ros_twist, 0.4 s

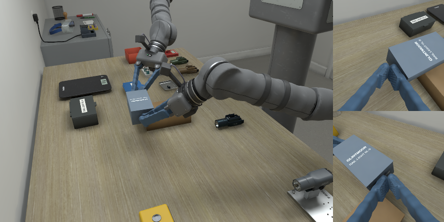R 630 -59 118, 65 46 -61, 58 -81 1, 0. L 664 101 119, 55 -58 -60, -74 -68 -1, 0. Camera 895 721 539, -37 -77 -51, -89 45 -4

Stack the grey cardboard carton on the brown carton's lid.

right_twist: {linear: {x: -0.180, y: -0.087, z: -0.033}, angular: {x: -0.01, y: 0.00, z: -0.13}}
right_gripper: {position: 0.000}
left_twist: {linear: {x: -0.162, y: -0.092, z: -0.032}, angular: {x: 0.00, y: 0.00, z: -0.13}}
left_gripper: {position: 0.000}
